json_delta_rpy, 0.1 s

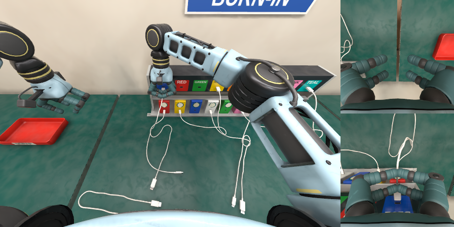R 501 34 181, -17 0 -99, 1 100 0, 0, tips 19 -5 108, 19 5 108, -19 5 109, -19 -5 109. L 400 347 211, 0 0 -100, -1 100 0, 34, tips 19 25 110, 19 -25 109, -19 -25 109, -19 25 110. Base. Head 0 50. Camera 131 2 517, 64 0 -77, 0 -100 0

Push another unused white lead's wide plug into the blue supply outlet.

{"right": {"position": {"x": 0.6, "y": 0.4, "z": 0.2}}}
